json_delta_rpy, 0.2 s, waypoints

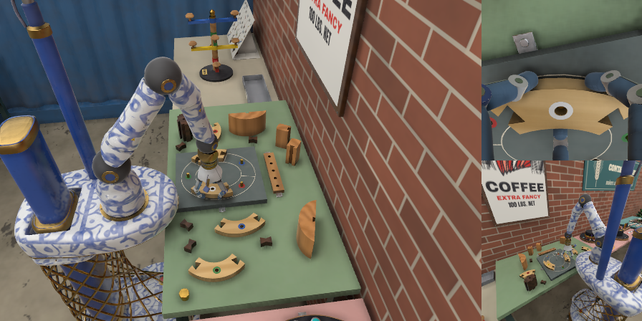R 351 110 48, 0 3 -100, -76 65 2, 63, tips 0 -37 145, 30 19 145, -42 22 147. Base. Camera 366 -856 1068, 8 74 -67, 99 -12 -2

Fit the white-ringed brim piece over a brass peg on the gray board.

{"arm": {"position": {"x": 0.1, "y": 0.1, "z": -5.2}, "grip": 0.34, "thumb": {"thumb_x": -1.0, "thumb_y": 6.0, "thumb_z": -1.0}, "index": {"index_x": -9.0, "index_y": 1.0, "index_z": -2.0}, "middle": {"middle_x": 20.0, "middle_y": -11.0, "middle_z": -5.0}}, "base": {"forward": 0.1, "left": 0.1, "turn_left": 0.0}}
